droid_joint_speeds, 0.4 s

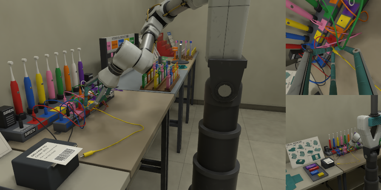R joints 73 45 -123 128 8 -76 -69, 520 -122 62, 64 -1 -77, -77 0 -64, 10, tips 0 -9 199, 11 5 199, -11 5 199. Torso joints 432. Base. Camera 45 644 391, 28 -91 -31, -96 -29 -1

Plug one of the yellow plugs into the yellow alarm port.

[0.00, -0.01, 0.01, -0.03, 0.01, 0.02, -0.01, 1.00, 0.000, -0.002, 0.000, 0.000, 0.000, 0.000, -0.003, 0.001, 0.000, 0.000, 0.000, 0.000, 0.000]
